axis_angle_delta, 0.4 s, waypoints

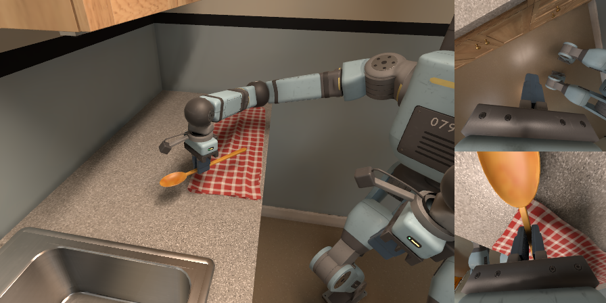R 619 -446 989, 1 0 -100, 7 -100 0, 10. L 538 24 1085, 6 -34 -94, -99 -17 0, 0. Camera 915 102 1456, -48 -68 -56, -82 57 2

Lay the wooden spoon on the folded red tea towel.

right position: -9.3 -5.2 -0.1; rotation: -0.01 0.01 1.00 24.9; gripper: 0.0
left position: 0.0 0.0 0.0; rotation: 0.46 -0.78 0.42 0.1
